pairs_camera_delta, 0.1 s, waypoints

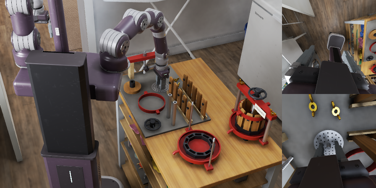R 112 -53 2209, -1 76 65, 43 58 -69, 38. L -503 -304 1953, -1 77 64, 100 6 -6, 94. Base. Camera 1408, 1 -77 -64

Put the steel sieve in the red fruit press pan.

R: position x=+0 y=+3 z=+3 rotation rx=+0.3 ry=+0.5 rz=+0.2 grip=-13 | L: position x=-1 y=+0 z=+0 rotation rx=+0.0 ry=+0.0 rz=+0.0 | base forward=+0 left=+0 turn_left=+0.0
